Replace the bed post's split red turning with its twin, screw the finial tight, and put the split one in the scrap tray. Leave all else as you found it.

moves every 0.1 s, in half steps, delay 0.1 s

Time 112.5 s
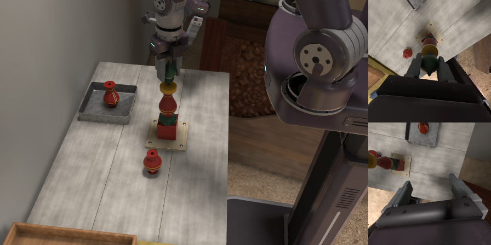C544 R504659514467594490472500596093e549541507 L496660462500600500584500555040e526546435

hold
hold
L500500500
L498504500
L500506500
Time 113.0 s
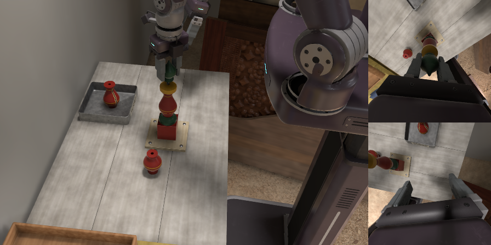C544 R504659514467594491472500596093e549541507 L496660463500600500584500555040e526546435

L502508498
L502508498
L502508498
L500508498
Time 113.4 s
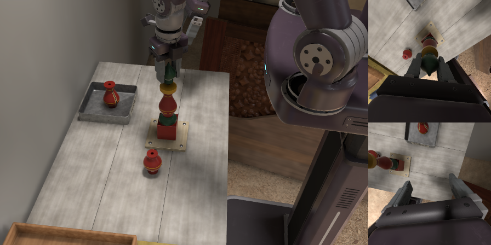C544 R504659514467594491472500596093e549541507 L496662463500600500584500555040e526548435

L500508498
hold
L502500498
hold
hold
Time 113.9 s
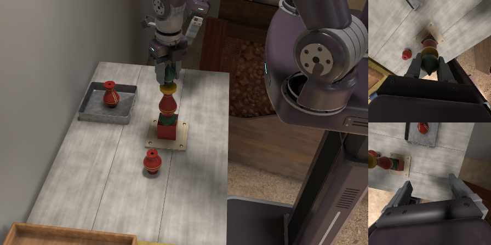C544 R504659514467594491472500596093e549541507 L496664463500600500584500555040e525549436

L502500498500546500500
L504500498500592500500
L504500498500614500500
L504500496500614500500
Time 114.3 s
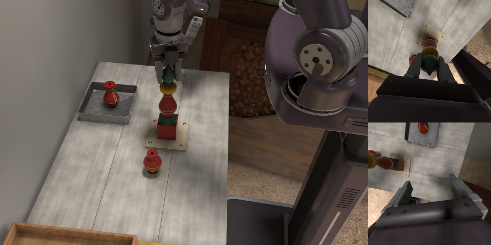C544 R504659514467594491472500596093e549541507 L496664463500600500599500516040e525549436

L504500496500614502500
L504500496500614502500
R502498498 L504500496500616502500
L504500496500616502500
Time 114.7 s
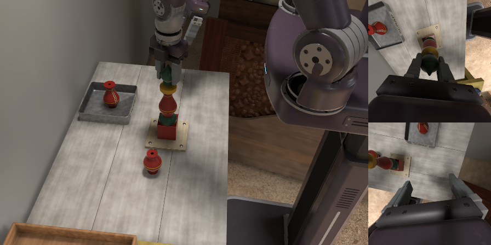C544 R504659514467594491472500596093e549541507 L496664463500600500579500438040e525549436

L504500496500614502500
L505500494500614502500
L505500494500614502500
L505500494500616500500
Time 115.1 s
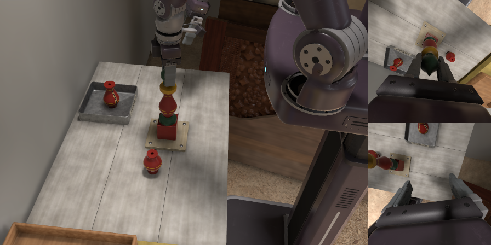C544 R504659514467594491472500596093e549541507 L496664463500600500508500400040e525549436

L505500494500614500500
L505500494498614500500
L505500494498614500500
L503500492498616502500
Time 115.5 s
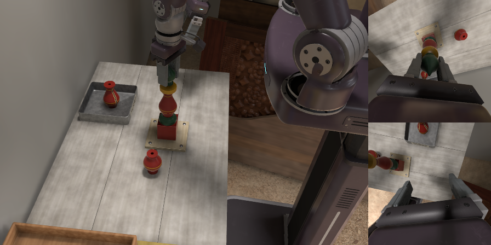C544 R504659514467594491472500596093e549541507 L496664462500600501432500427040e525549436

L503500492498616502500
L503500494498614502500
L503500494498614502500
L501500494500616502500
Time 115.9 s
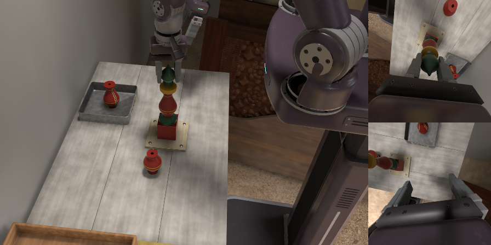C544 R504659515467594491472500596093e549541507 L496664462501600500400501500040e525549435

L501500494500616502500
L501500494500616504500
L500500496500614504500
L500500496500614502500
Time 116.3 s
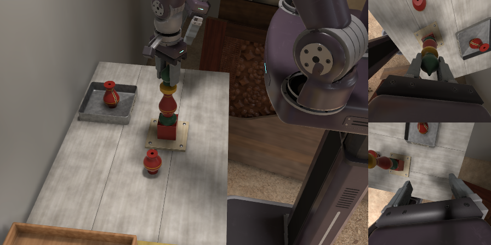C544 R504659515467594491472500596093e549541507 L496664462501600500426501567040e525549436

L500500496502616502500
L500500496502616502500
L502500498502614502500
L502500498500608502500
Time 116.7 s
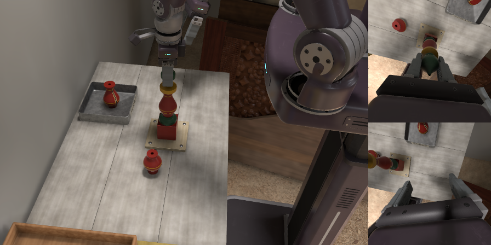C544 R504659515467594491472500596093e549541507 L496664463500600500509500600040e525549436

L502500496500570500500
hold
L502500496500504500500
hold
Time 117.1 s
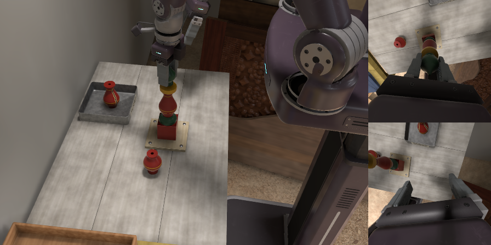C544 R504659514467594491472500596093e549541507 L496664463500600500548500588040e525549436

L502500496500492500512
L502500496500454500500
L500500498502412500500
L500498498502390500500
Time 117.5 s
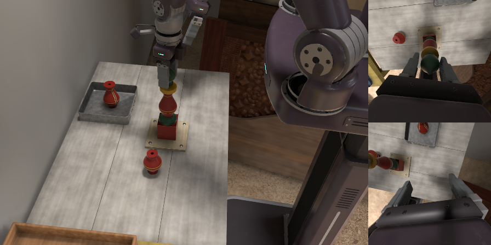C544 R504659514467594491472500596093e549541507 L496664462500600500528500596052e525549436

L502498498500386500500
L502498498500386498500
L502498498500384498500
L502498498500384500500
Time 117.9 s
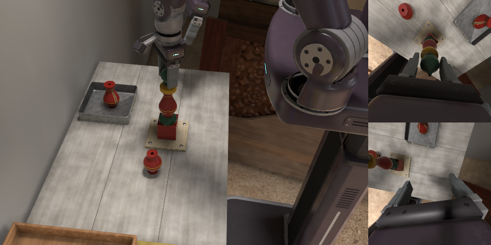C544 R504659514467594491472500596093e549541507 L496664462500600500449500586052e525549436

L502498498500386500500
L502498498502386500500
L502498498500386500500
L502498498500386500500
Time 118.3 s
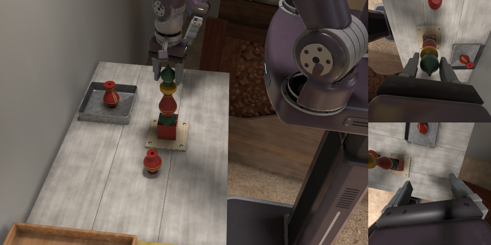C544 R504659514467594491472500596093e549541507 L496664462500600500402500521052e525549436

L500498498500384500500
L500500496502384500500
L502500496502386498500
L502498498502386498500
